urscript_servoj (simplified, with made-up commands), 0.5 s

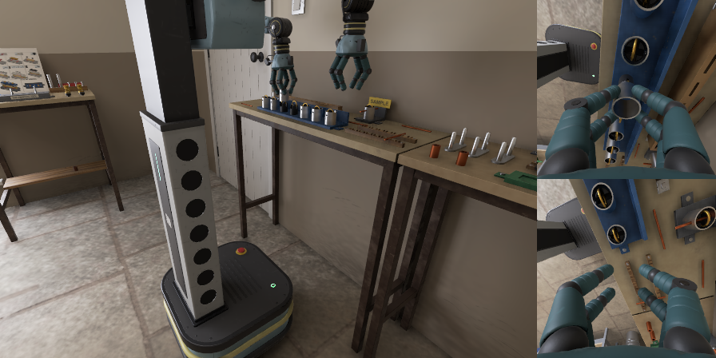R joints 116 50 -125 125 -84 69 -92, 384 -173 961, 0 1 -100, 94 -33 -1, 32, tips 19 -24 131, 19 24 131, -19 24 131, -19 -24 131. L joints 87 52 -103 123 -100 73 82, 386 143 911, 2 -9 -100, 98 18 0, 13, tips 19 14 130, 19 -15 131, -19 -17 131, -19 17 131. Torso joints 728. Base. Camera -314 -755 1063, 51 74 -43, 82 -57 -1
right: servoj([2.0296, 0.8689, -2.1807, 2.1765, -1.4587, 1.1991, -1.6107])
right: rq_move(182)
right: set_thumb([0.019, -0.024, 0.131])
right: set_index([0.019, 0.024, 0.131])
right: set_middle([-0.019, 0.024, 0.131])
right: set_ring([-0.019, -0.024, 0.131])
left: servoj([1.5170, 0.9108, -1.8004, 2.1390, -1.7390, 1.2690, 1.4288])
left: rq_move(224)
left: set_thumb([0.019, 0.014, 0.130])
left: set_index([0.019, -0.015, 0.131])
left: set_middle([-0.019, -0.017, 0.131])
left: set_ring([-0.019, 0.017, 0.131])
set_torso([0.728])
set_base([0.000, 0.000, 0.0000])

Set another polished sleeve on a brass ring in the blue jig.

right: servoj([2.0279, 0.8682, -2.1820, 2.1764, -1.4611, 1.1972, -1.6098])
right: set_index([0.019, 0.023, 0.131])
right: set_middle([-0.019, 0.024, 0.130])
left: servoj([1.4609, 0.8799, -1.8628, 2.0920, -1.8204, 1.1906, 1.4374])
left: rq_move(255)
left: set_thumb([0.019, 0.010, 0.129])
left: set_index([0.019, -0.007, 0.128])
left: set_middle([-0.019, -0.008, 0.128])
left: set_ring([-0.019, 0.008, 0.128])
set_torso([0.729])
set_base([0.000, 0.000, -0.0002])
